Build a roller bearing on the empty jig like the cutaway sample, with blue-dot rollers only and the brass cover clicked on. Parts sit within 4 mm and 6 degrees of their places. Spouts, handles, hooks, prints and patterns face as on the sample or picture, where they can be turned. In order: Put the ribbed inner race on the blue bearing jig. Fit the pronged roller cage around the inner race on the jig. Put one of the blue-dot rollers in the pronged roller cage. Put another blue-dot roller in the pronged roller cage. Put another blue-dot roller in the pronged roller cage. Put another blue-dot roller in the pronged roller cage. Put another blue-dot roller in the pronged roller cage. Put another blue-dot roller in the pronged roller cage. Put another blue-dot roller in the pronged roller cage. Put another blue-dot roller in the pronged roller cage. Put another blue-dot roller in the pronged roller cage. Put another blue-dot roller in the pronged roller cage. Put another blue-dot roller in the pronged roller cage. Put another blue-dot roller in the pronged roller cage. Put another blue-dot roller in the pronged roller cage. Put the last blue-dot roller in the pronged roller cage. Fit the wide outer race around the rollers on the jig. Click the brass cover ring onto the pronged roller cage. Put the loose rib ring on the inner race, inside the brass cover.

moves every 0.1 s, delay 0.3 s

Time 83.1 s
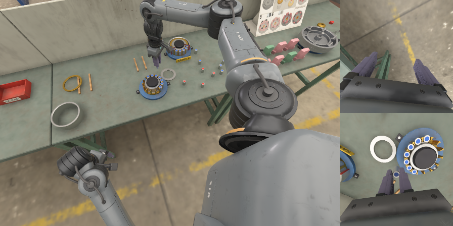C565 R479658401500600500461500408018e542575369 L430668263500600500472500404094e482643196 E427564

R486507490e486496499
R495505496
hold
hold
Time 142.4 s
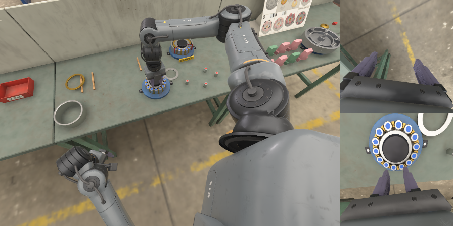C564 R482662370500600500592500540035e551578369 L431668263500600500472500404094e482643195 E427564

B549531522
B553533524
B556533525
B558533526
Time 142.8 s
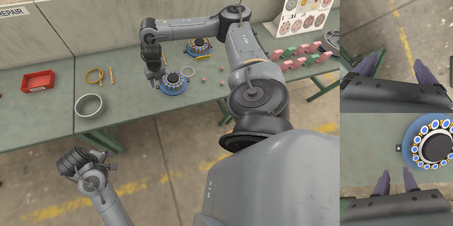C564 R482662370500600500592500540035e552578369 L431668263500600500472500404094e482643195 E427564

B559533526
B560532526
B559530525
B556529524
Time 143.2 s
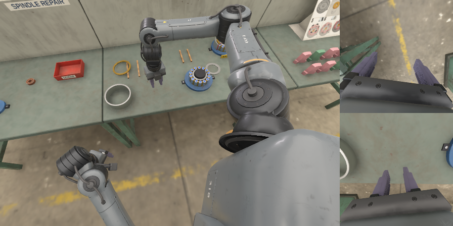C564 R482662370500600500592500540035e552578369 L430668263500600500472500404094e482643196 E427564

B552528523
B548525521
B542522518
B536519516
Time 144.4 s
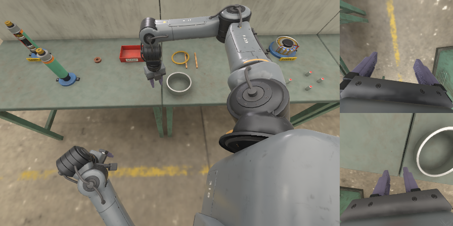C565 R481662370500600500592500540035e552578369 L430668263500600500472500404094e482643196 E427564

R504500505500502500485
R511500511500505500500
R518500519500510500500
R523500524500513500500
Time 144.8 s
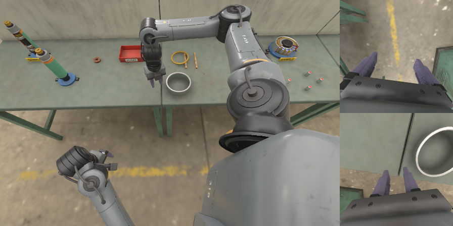C564 R482662370500600500592500540035e552578369 L430668263500600500472500404094e482643196 E427564

R523504524500515500500
R520509520500515500500
R512511512500511500500
R505512505500507500500
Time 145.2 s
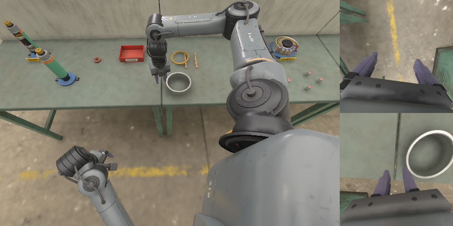C564 R489662378500600500596500527025e558575369 L430668263500600500472500404094e482643196 E427564

R500507501
R500502500 L500500500
hold
hold
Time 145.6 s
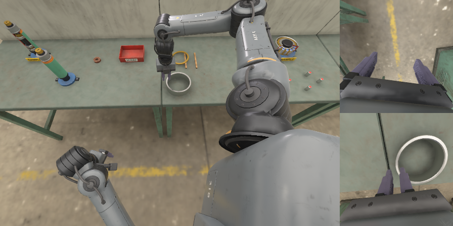C564 R494667384500600500600500510020e561573368 L430668263500600500472500404094e482643196 E427564

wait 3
R501507500
R501513499
R501518499
R501519500
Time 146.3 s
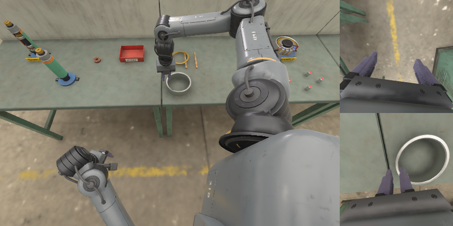C564 R494667384500600500600500509020e561573368 L430668263500600500472500404094e482643196 E427564

R500517500
R500515500
R500513500
R500511500
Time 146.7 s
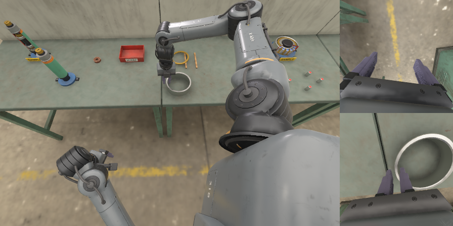C565 R495674383500600500600500509020e560575368 L430668263500600500472500404094e482643196 E427564

R500506500
R500502500
hold
R500500500500500501479
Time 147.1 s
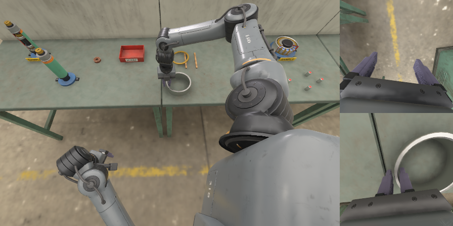C565 R495680383500600500600500509020e558578368 L430668263500600500472500404094e482643196 E427564

hold
hold
hold
hold
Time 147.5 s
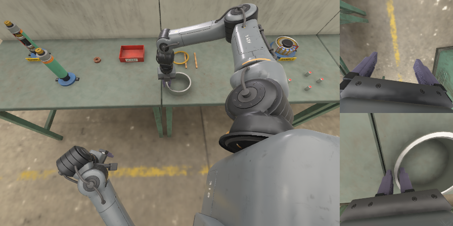C564 R495681383499600500600501509020e558578368 L430668263500600500472500404094e482643196 E427564

hold
hold
hold
R499496500
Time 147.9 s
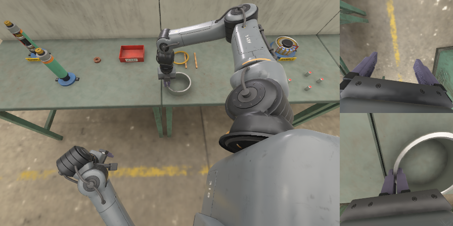C564 R495681383500600500600500509010e558578368 L430668263500600500472500404094e482643196 E427564

R499491500
R499481501
R501471502
R503461503
R507452503501500496500
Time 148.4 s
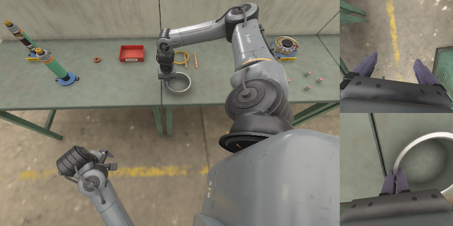C565 R495680383499600500600501510010e559577368 L431668263500600500472500404094e482643196 E427564

R522456505
R539468506
R552483507
R557492507e532475485
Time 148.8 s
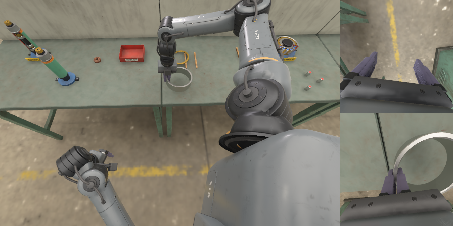C565 R496666383497600500600503509010e564570368 L430668263500600500472500404094e482643196 E427564

R556495508
R555495508500500495500
R556496508
R556496508501501495500
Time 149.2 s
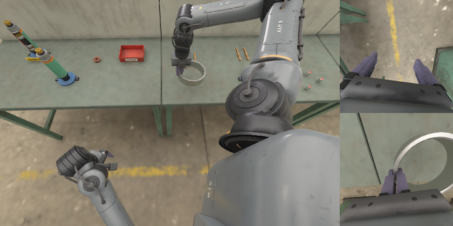C565 R516658386497600500600503509010e580557362 L431668263500600500472500404094e482643196 E427564

R557495507
R556495507
R556495508
R556495508
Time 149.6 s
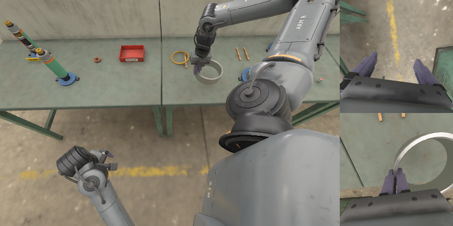C565 R539658389498600500600502509010e591547353 L430668263500600500472500404094e482643196 E427564

R556495508e511492486
R556495508e510495488
R556495508500500496500e507494490
R556494508e504494492
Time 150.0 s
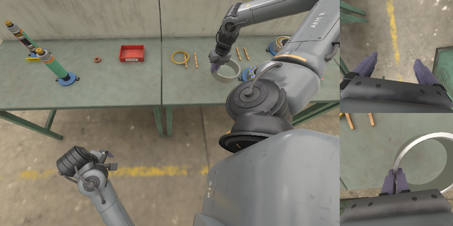C565 R563658391498600500600502509010e599540345 L430668263500600500472500404094e482643196 E427564

R556494508e502494494
R556495507e501497497
R552495507e501500499
R546495507e500501501
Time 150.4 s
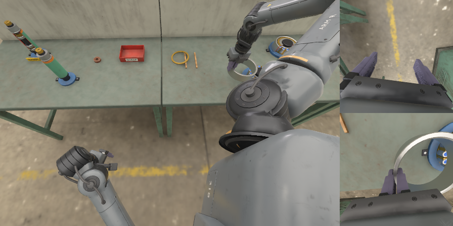C565 R587658394498600499600502510010e604539340 L430668263500600500472500404094e482643196 E427564

R537497506e499503504
R528501505e499504504
R518502504e498504505
R511501502e498502504
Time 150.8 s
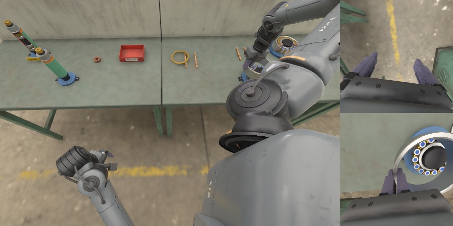C565 R609658397498600499600502510010e606540338 L430667263500600500472500404094e482643196 E427564

R506498502e498500503
R503496502e497498503
R502495502501500496500e497496502
Re497497502
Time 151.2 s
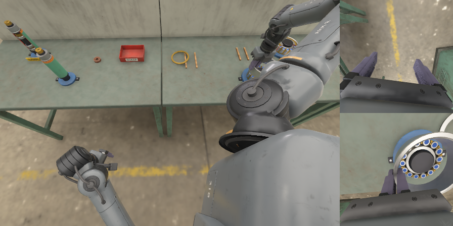C565 R618661398498600499600502509010e606543339 L430668263500600500472500404094e482643196 E427564

R502494502501500496500
hold
hold
R502496502500500496500
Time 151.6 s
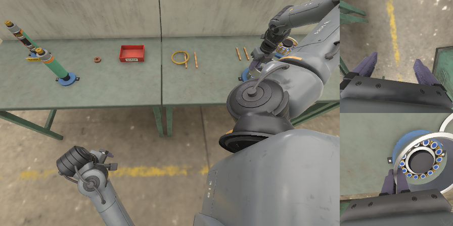C565 R618661398499600500600501509010e606543339 L430668263500600500472500404094e482643196 E427564

hold
R502495501
hold
hold
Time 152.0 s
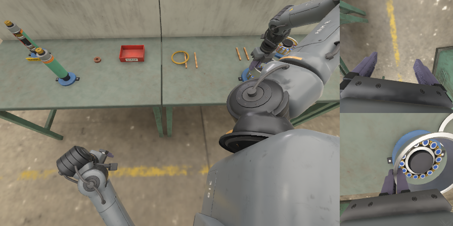C565 R618661398500600500600500509010e606543339 L430668263500600500472500404094e482643196 E427564

hold
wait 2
R503495503
R504494504
R504494504
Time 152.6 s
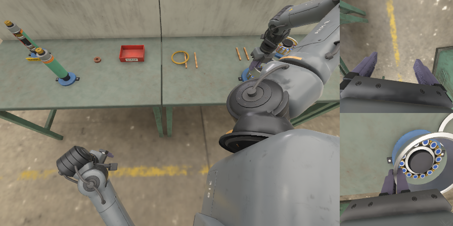C565 R618661398500600500600500509010e606543339 L430668263500600500472500404094e482643196 E427564

hold
hold
R502502501
R502508502501500496500
